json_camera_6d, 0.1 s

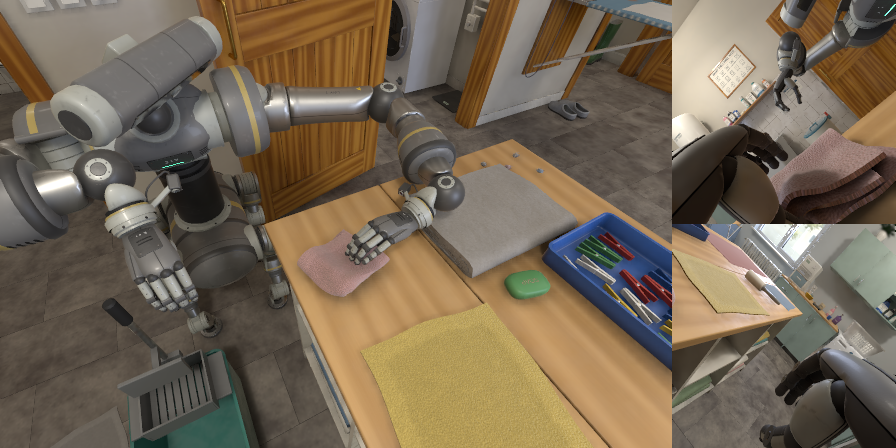R -237 103 516, 13 78 62, 60 43 -67, 30, tips 13 18 104, 17 61 106, 3 60 105, -11 61 103, -23 63 92. L 54 58 650, -51 77 37, 68 9 73, 62, tips 12 -2 105, 18 -77 105, 3 -77 105, -11 -77 102, -23 -78 91. Camera 563, 0 -67 -74
{"right": {"position": [-0.237, 0.103, 0.516], "rotation": [0.786, -0.459, 0.413, 0.604, 0.433, -0.669], "gripper": 0.030, "thumb": [0.013, 0.018, 0.104], "index": [0.017, 0.061, 0.106], "middle": [0.003, 0.060, 0.105], "ring": [-0.011, 0.061, 0.103], "little": [-0.023, 0.063, 0.092]}, "left": {"position": [0.054, 0.058, 0.650], "rotation": [-0.532, -0.626, 0.570, 0.675, 0.092, 0.732], "gripper": 0.062, "thumb": [0.012, -0.002, 0.105], "index": [0.018, -0.077, 0.105], "middle": [0.003, -0.077, 0.105], "ring": [-0.011, -0.077, 0.102], "little": [-0.023, -0.078, 0.091]}}

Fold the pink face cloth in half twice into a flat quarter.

{"right": {"position": [-0.237, 0.103, 0.516], "rotation": [0.786, -0.459, 0.413, 0.604, 0.433, -0.669], "gripper": 0.030, "thumb": [0.013, 0.019, 0.104], "index": [0.017, 0.061, 0.106], "middle": [0.003, 0.060, 0.105], "ring": [-0.011, 0.061, 0.103], "little": [-0.023, 0.063, 0.092]}, "left": {"position": [0.050, 0.054, 0.643], "rotation": [-0.532, -0.626, 0.570, 0.675, 0.092, 0.732], "gripper": 0.062, "thumb": [0.012, -0.002, 0.105], "index": [0.018, -0.077, 0.105], "middle": [0.003, -0.077, 0.105], "ring": [-0.011, -0.077, 0.102], "little": [-0.023, -0.079, 0.091]}}
